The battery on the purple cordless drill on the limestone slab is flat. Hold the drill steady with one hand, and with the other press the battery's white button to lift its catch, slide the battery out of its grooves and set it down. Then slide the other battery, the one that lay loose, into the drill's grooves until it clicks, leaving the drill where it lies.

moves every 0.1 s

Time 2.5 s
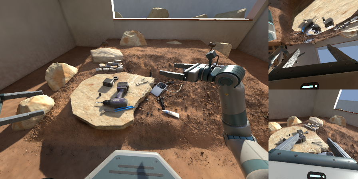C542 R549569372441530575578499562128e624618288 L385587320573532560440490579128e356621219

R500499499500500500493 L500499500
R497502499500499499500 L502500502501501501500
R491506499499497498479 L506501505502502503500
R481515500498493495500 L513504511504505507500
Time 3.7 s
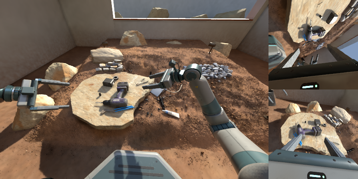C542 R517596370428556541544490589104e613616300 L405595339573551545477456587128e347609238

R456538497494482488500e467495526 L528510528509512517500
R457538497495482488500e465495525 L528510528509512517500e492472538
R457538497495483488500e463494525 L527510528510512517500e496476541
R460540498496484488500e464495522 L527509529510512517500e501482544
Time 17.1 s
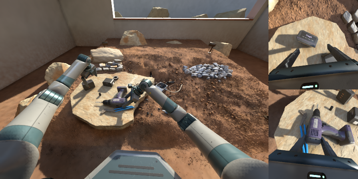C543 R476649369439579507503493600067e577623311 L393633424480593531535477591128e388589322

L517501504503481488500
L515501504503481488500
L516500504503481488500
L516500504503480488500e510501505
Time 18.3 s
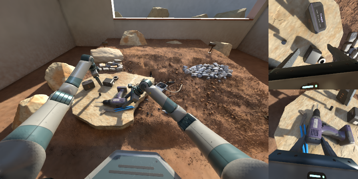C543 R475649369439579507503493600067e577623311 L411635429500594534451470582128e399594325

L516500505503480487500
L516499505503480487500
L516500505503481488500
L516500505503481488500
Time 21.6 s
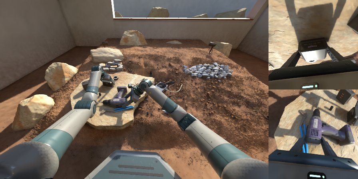C542 R479645370439579508504493600067e580619311 L433649442512587548403500524106e430606326

L500497499500500500490
L500493498500502500490
L499487496500505500500
L494474490500511500500
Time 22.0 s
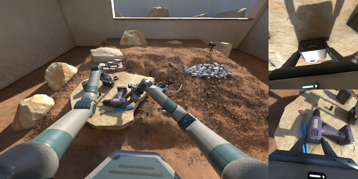C543 R475649369439579507503494600067e577623310 L429651440513587548404500527106e427610325

L489463482501515500500
L481463470501519500500
L474468460500521500500
L469479452500521499500
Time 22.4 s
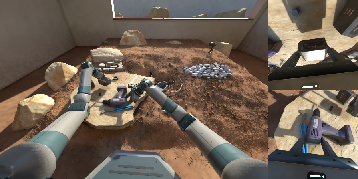C543 R475649369439579507503494600067e577623311 L422640429523587544412500548106e418612322

L466487448500521499500
L464494445500521500500
L463497444500522500500e458514473
L465501447500522500500e460511473
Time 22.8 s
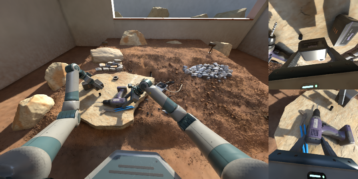C543 R476649369439579507503494600067e577623311 L410639410534586537427500569106e405619313

L468507451500522500500e457507472
L474515459500521500500e456502473
L479521467499520500500e457497475
L486520476499516500500e469496482
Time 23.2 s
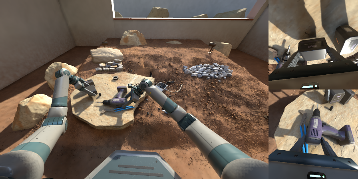C543 R476649369438579507503494600067e577623311 L403645398541587528445500583106e390620303

L490514484500511500500e482498489
L495506492500506500500e492499495
L497501496500503500500
hold
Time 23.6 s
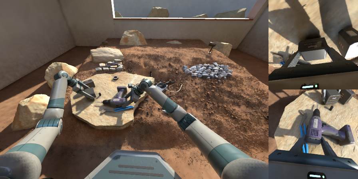C543 R476649369438579507503494600067e577623311 L400649394544587523454500589106e386620300

hold
hold
L500499500
L500501500
L500505499
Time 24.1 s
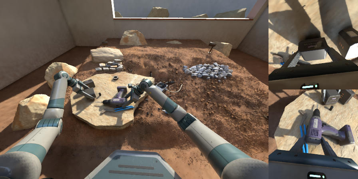C543 R476649369438579507503494600067e577623311 L400650394544587523454500589106e386620300

L500506499
L500504499
L500503500501500500523
L500500500
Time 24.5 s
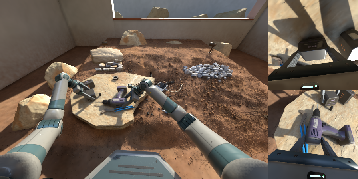C543 R476649369439579507503494600067e577623311 L400652394544587523454500589123e386621299

hold
hold
hold
L500499499498500503500
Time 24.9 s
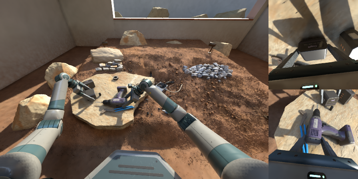C543 R476649369439579507503494600067e577623311 L400653394544587523454500589128e386621299

L500499499497500506500
L499499499494500511500
L498499498492500515500
L497499498491500519500
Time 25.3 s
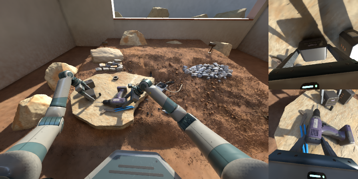C543 R476649369439579507503494600067e577623311 L400653393532593516454500589128e387619302

L496498498490500520500e503481518
L496498498490500521500e502477519
L495497497489500521500e505477520
L496498497489500521500
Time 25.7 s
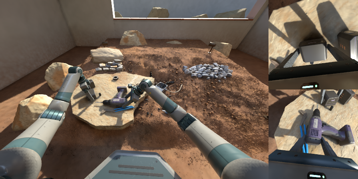C543 R476650369439579507503494600067e577623311 L398653393507600503454500589128e388612309

L496498497489500521500
L496498498490500521500
L496497498490500521500
L497498498490500521500e517479521
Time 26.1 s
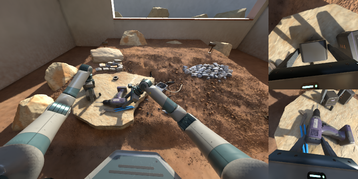C543 R475649369439579507503494600067e577623311 L397653392482598490453501589128e394606316

L497498497489500521500e514473522
L496497497490500521500e513470522
L496497498491500519500e516473521
L497496499493500514500e516479516
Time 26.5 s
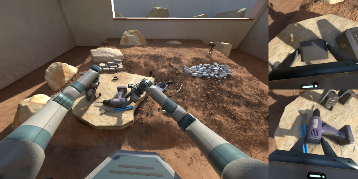C543 R475649369439579507503494600067e577623311 L395653391459588478453500589128e399597324

L498496499495500510500e514486511
L499497499
hold
hold
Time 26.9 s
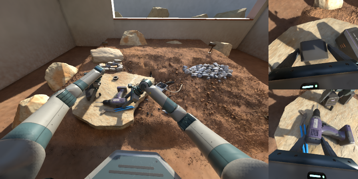C543 R475649369439579507503494600067e577623311 L395653391453585475453500588128e402593326

L500499499500500500460
L500499499500500500460
L500498499500500500460
L501498500500500500490
L501498500500500500490
L501495500501501498490
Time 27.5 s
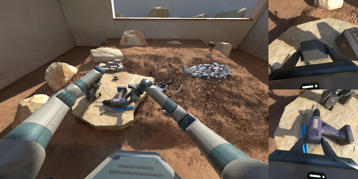C543 R475649369439579507503494600067e577623311 L395653391453585475453500588106e402593326

L501491500502501494500
L502487500504502489500
L503483500506502485500e470492489
L503483499507502482500e464489487
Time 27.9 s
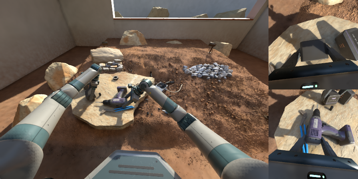C543 R476649369439579507503494600067e577623311 L395650391462590480455502590106e395593324

L504482499507502480500e463487485
L504485499507502479500e465490483
L504487499507503479500e467494480
L504490498507503479500
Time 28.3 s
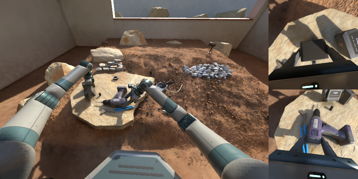C543 R476649369439579507503494600067e577623311 L397647391482598488458504591106e382589317

L504491497508503479500
L504492497508503479500
L503492497508503479500
L504493497507503479500
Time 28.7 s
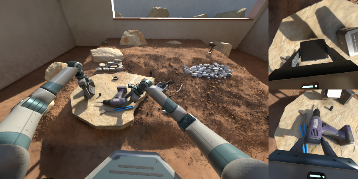C543 R476649369439579507503494600067e577623311 L398645390507600498463505593106e373592309

L504493497507502479500
L504494497507502479500
L503495496508502479500
L503496496508503479500
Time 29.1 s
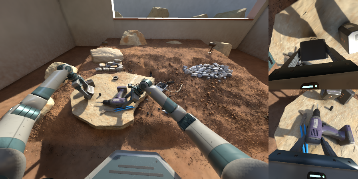C543 R476649369439579507503494600067e577623311 L400644389536593507468506595106e367595301

L503496496508503479500
L503496497507503479500
L503498498507503479500
L503499498507503479500
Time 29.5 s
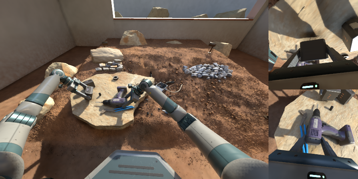C543 R476649369439579507503494600067e577623311 L401644388556582512472504596106e364601295

L503500499508502479500
L503500498508502480500
L502500498507502482500
L501500498506502486500
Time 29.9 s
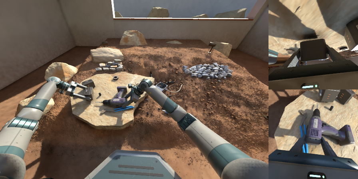C543 R476649369439579507503494600067e577623311 L402645387575563517476502597106e366606292

L501499499504501490500
L501498499502501494500
hold
hold
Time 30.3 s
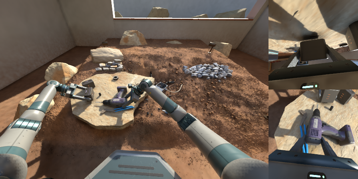C543 R476649369439579507503494600067e577623311 L402645387583553519478500598106e368608292

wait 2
L500499500
L500502500
L500505499
L500506499
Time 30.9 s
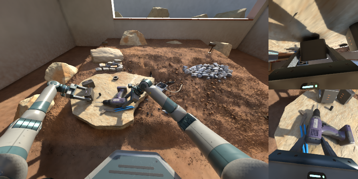C543 R476649369439579507503494600067e577623311 L402647387583553518478500598106e368609293

L500505499
L501503500500500500523
L501501500
hold
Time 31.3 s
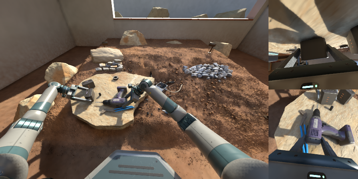C543 R476649369439579507503494600067e577623311 L402648387583553519478500598128e369609293

hold
L500500499500500501500
L500500499500500503500
L500500499499500506500
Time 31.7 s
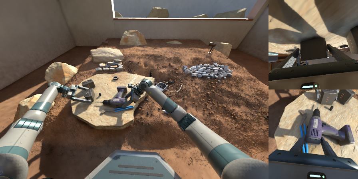C543 R476649369439579507503494600067e577623311 L402649387582554518478500598128e369609293

L499501499498500512500
L499501499496500517500e491488500
L498502499495500521500
L497502499495500523500
